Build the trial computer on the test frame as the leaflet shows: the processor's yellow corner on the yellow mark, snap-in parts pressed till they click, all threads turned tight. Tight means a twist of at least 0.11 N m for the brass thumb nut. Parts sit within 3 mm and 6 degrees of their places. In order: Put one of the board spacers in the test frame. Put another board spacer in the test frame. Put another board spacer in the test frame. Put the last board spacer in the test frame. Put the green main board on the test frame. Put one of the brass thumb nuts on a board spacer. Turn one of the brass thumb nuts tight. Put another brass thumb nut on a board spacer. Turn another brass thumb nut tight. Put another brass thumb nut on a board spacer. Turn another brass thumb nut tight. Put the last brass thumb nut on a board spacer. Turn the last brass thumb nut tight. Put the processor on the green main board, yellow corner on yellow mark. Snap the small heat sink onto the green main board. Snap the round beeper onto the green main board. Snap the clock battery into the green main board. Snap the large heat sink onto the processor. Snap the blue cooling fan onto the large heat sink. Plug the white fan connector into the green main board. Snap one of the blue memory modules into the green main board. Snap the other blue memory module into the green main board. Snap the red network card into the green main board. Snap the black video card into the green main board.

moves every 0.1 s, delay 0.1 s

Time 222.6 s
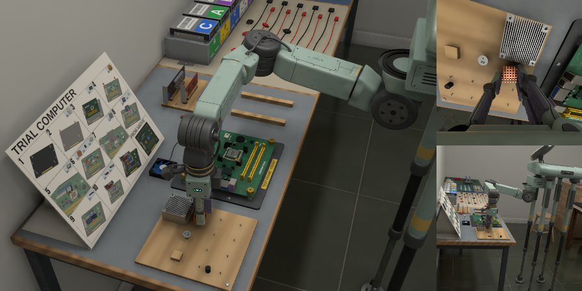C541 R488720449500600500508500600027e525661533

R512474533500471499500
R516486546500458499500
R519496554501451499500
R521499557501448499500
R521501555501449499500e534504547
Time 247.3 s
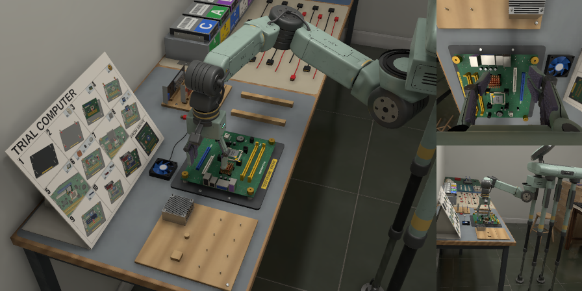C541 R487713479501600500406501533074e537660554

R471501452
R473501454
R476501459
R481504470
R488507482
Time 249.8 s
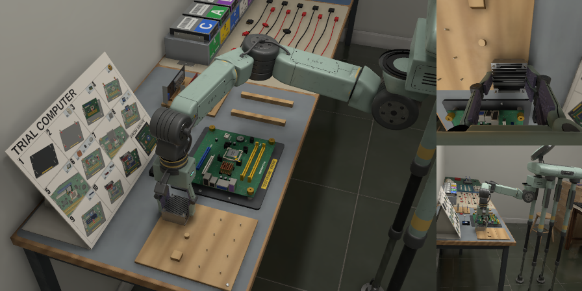C541 R473724455500600500406500534060e523666530

hold
hold
hold
R500493500
R501483501
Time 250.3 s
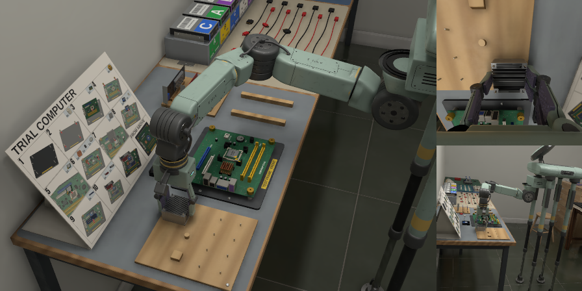C541 R473723455500600500406500534059e523665530

R504470506
R509465513
R517471525
R524485536
R529495544
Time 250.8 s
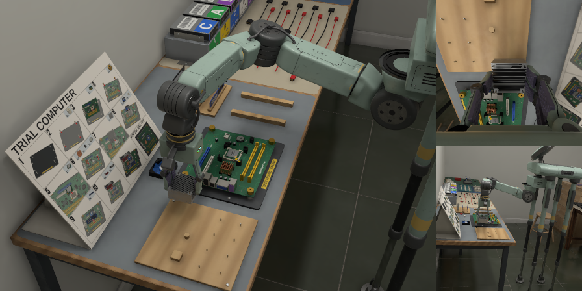C541 R480709465499600500406499534059e529658541

R532499547
R533500549500499499500
R533500549
R533500548e537506542
R532501547e539508539
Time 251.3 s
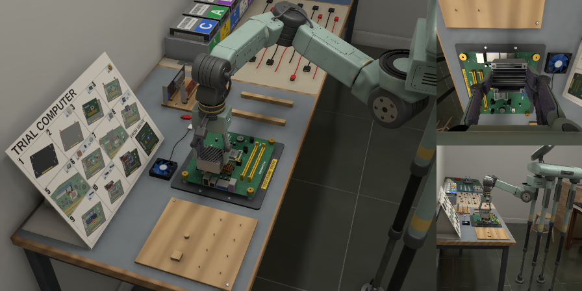C541 R497709490499600499406499533059e548659565

R528506541
R522511533
R514513521
R507512510
R502507503
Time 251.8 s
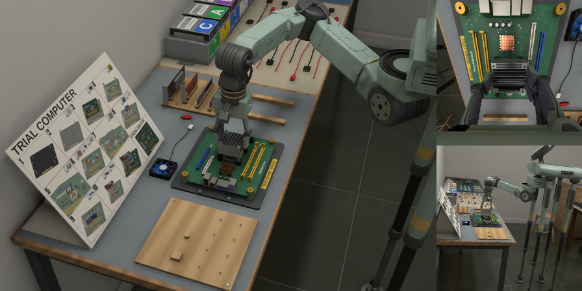C541 R507714505500600500406500533059e561663576

hold
R500500500
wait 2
R500503500
R500506500
R500510500500501500500
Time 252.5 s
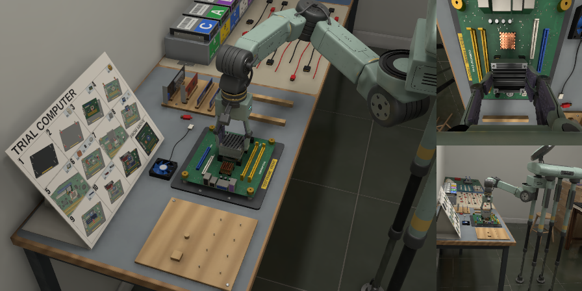C541 R507716505500600500406500533059e561665577

R500512500
R500512500
R500513500
R500514500500500499500
hold
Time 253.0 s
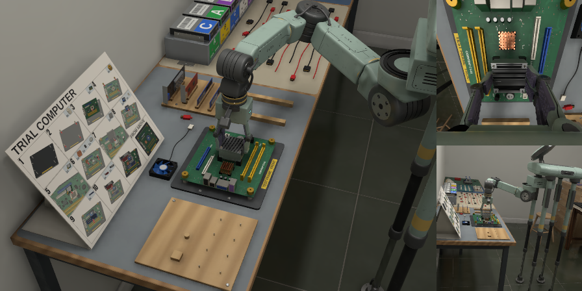C541 R507718505499600500406499534059e561665577

R500513500
hold
R500512500
R500506500
R500499500
R500498500
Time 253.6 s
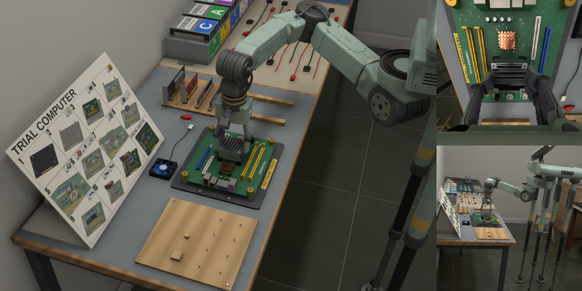C541 R507718505500600500406500534059e561665577

hold
hold
R500499500500500499510
R500500500
hold
hold
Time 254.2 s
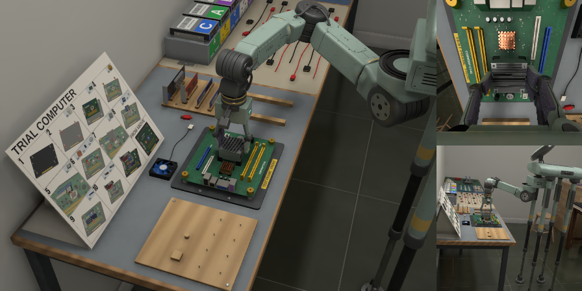C541 R507718505500600500406500534069e561665577

hold
hold
hold
R500494500
R499487500
R496480499
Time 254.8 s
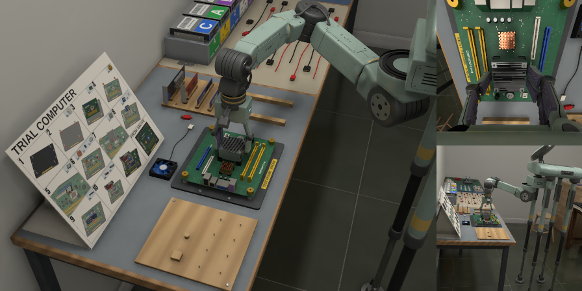C541 R507716505500600500406500534070e561665577

R491478498
R479484495
R467493493
R457499491
R452501490500500501500
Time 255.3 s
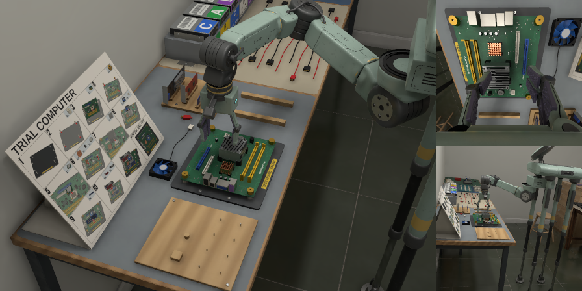C541 R494708502501600500406501534070e553660569

R447502489
R448505490
R449512490
R453521490
R462528492
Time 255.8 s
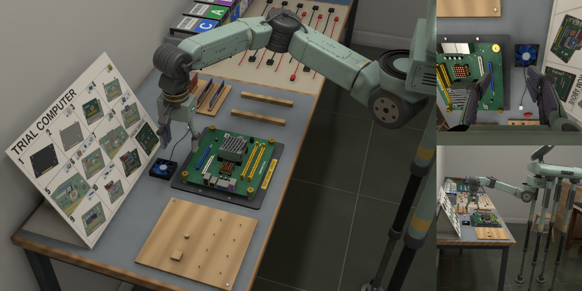C541 R467713497501600500406501534070e536663554

R474529495500499502500
R485524497
R494516499
hold
R500502500
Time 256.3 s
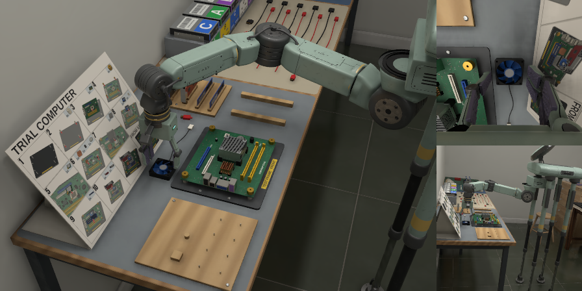C541 R460723496500600500406500533070e533668549

hold
hold
R500505501
R500509501
R500511500500500499500
R500509499
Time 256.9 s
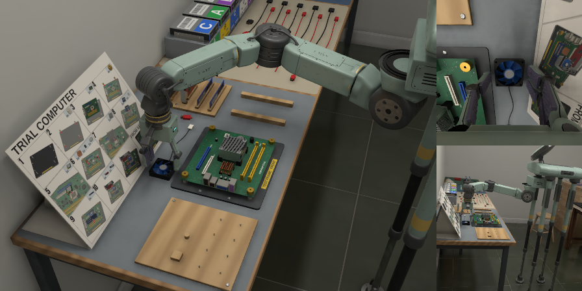C541 R460726496500600500406500533070e532669550

R500506500
hold
hold
R500500499500501500481
hold
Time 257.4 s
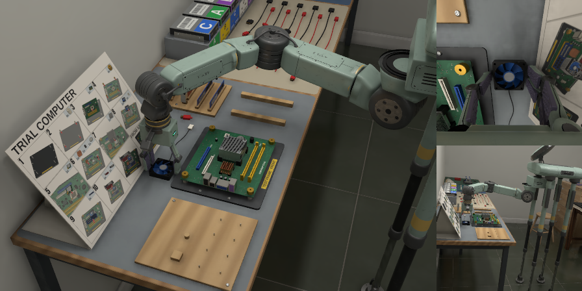C541 R460728496500600500406500533070e532670550

R500500500500500500500
hold
hold
hold
hold
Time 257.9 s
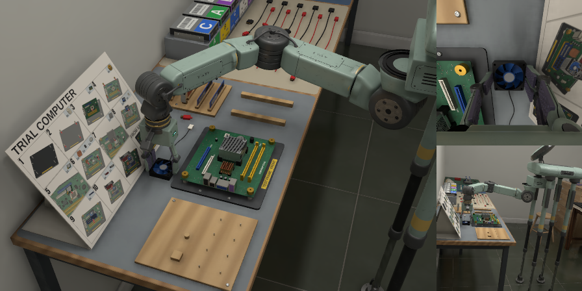C541 R460728496500600500406500534059e532670550

hold
hold
hold
R500494501
R500487502
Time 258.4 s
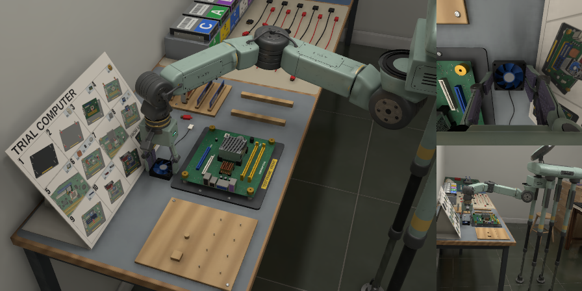C541 R460728496500600500406500534059e532670550

R501477504
R503468508
R505460513
R506456519
R508459525e513483512
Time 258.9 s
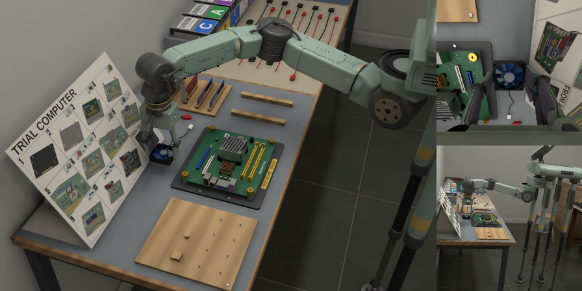C541 R461712500500600500406500534059e536661552

R510463530e515486515
R513470536
R514477540
R514478542
R514476537
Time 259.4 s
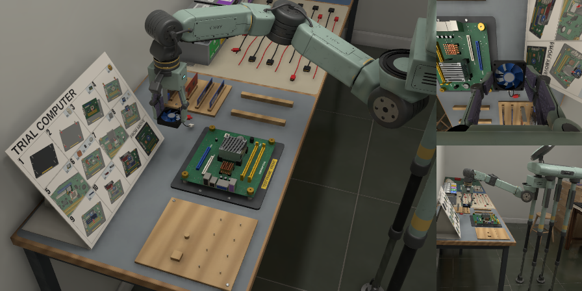C541 R468695518500600500406500534059e546655562

R512473521
R511471506
R514477498
R520485497
R528494497
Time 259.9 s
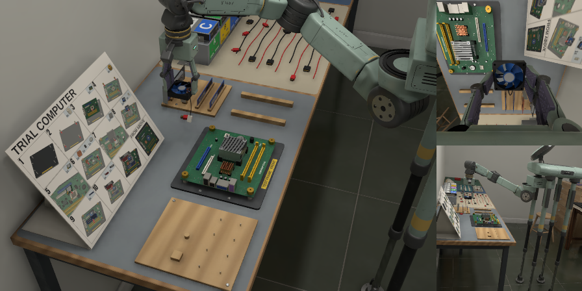C541 R475682525500600500406500534059e552649565

R535498496
R540500495
R545501495
R545501495
R540501495
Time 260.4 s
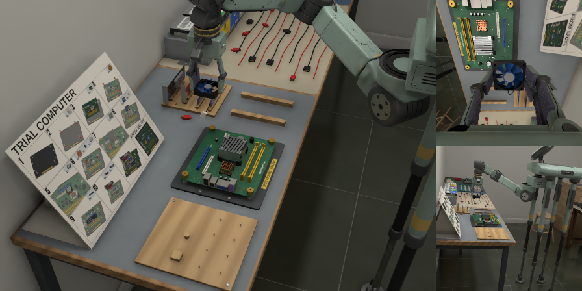C541 R495681523499600500406499534059e566648575

R535506496e526494511
R528513496e525492509
R521523496
R512529492
R501523480
